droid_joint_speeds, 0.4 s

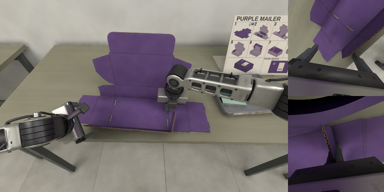R joints 64 28 -87 87 64 -78 66, 463 -110 16, 7 0 -100, -8 -100 0, 3. L joints 39 69 -78 133 14 -62 13, 382 233 60, 61 -6 -79, -74 -40 -54, 110. Torso joints 466. Base. Head 0 50. Camera 116 0 515, 65 0 -76, 0 -100 0

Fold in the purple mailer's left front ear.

[0.00, 0.00, 0.00, 0.00, 0.00, 0.00, 0.00, 0.97, 0.00, -0.01, 0.00, -0.02, 0.00, 0.00, 0.00, 0.00, 0.000, 0.000, 0.000, 0.000, 0.00, 0.00]
